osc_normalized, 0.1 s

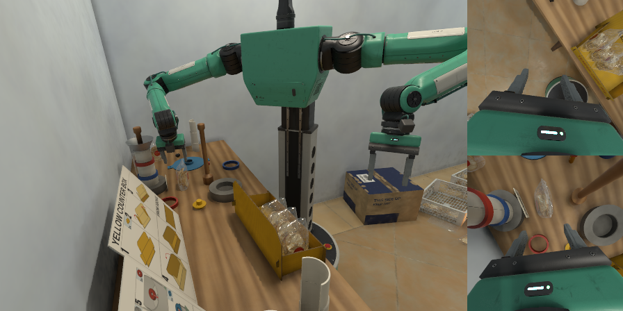R 435 -353 180, -25 -19 -95, -61 79 0, 77. L 415 439 257, 30 1 -95, 5 -100 0, 69. Base. Camera 1131 438 621, -75 -52 -40, -54 84 -8

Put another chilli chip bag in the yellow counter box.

[-0.049, -0.031, -0.039, 0.000, 0.000, 0.000, -0.40, 0.000, 0.000, 0.000, 0.000, 0.000, 0.000, -0.25, 0.000, 0.000, 0.000]
